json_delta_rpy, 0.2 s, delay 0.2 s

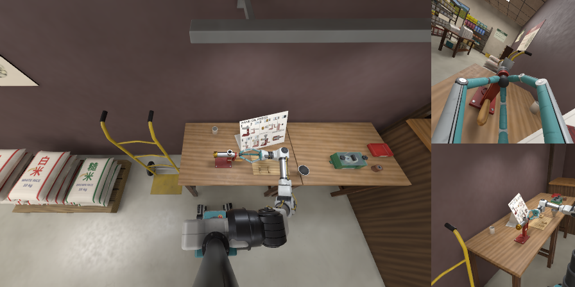R 491 -218 163, 7 100 -1, 100 -7 0, 18, tips 0 -15 198, 14 9 199, -13 8 199. Base. Camera 42 -13 1165, 49 -2 -87, -4 -100 -1

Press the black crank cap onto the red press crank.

{"arm": {"position": {"x": -0.1, "y": 7.7, "z": 0.1}, "grip": 0.18}}
